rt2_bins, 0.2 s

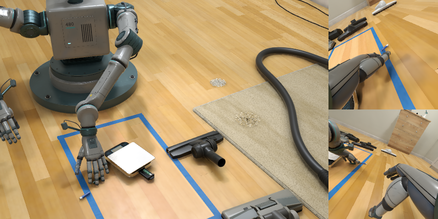R 543 -288 146, 17 34 -92, 98 8 21, 93, tips 15 -10 122, 21 103 119, 4 105 123, -13 105 119, -28 101 98. L 663 -55 15, -7 -27 -96, -95 -29 15, 32, tips 69 -87 86, 32 -130 103, 6 -138 109, -21 -131 104, -46 -111 90. Camera 1948 -43 1154, -80 19 -57, 23 97 0

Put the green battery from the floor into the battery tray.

0 128 128 128 128 128 128 0 128 128 128 128 128 128 128 128 128 128 128 128 128 128 128 120 119 128 129 129 135 169 128 128 128 128 128 128 127 127 127 128 128 127 128 128 128
